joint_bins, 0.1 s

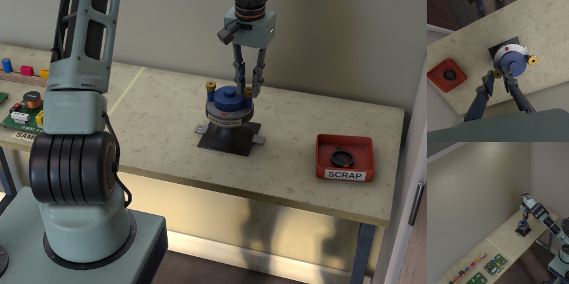R joints -16 45 -44 89 35 60 150, 565 -124 159, 0 0 -100, 13 99 0, 23. Torso joints 376. Base. Camera -527 -402 944, 72 24 -64, 30 -95 -2

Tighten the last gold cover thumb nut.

130 127 131 128 125 127 116 70 128 128 128 128
